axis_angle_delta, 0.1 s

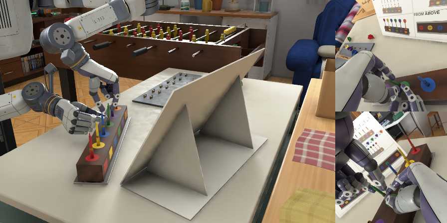R 437 125 74, 62 73 -28, 76 -65 0, 0, tips 14 40 122, 17 53 124, 7 44 67, -10 42 60, -22 40 54. L 443 136 108, 2 1 -100, -54 -84 -2, 4, tips 15 -33 124, 16 -60 126, 6 -43 74, -10 -41 66, -21 -39 59. Base. Camera 1098 -398 448, -58 71 -40, 78 63 0

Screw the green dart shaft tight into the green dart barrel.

right position: 0.1 0.2 -0.1; rotation: 0.07 0.72 0.69 0.1; gripper: 1.3; thumb: 0.1 -1.6 0.2; index: -0.2 1.1 0.1; middle: 0.0 0.0 0.2; ring: 0.0 -0.2 0.3; little: 0.1 -0.1 0.4
left position: 0.0 0.0 0.0; gripper: 0.4; thumb: 0.0 0.0 0.0; index: -0.1 0.1 0.0; middle: 0.0 0.0 0.0; ring: 0.0 0.0 0.0; little: 0.0 0.0 0.0
base: 0.0 0.0 0.0
